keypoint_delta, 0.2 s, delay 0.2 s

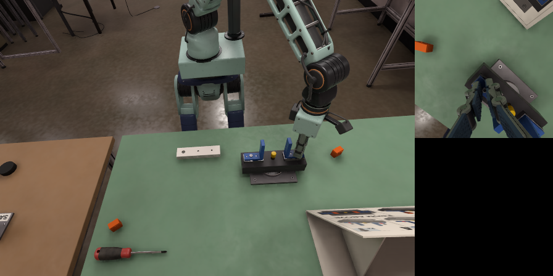R 222 602 422, 0 100 0, -53 0 -85, 9. Base. Camera 705, -8 77 63, 99 10 0

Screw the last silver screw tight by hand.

R499502498500500488500500512 B500500500
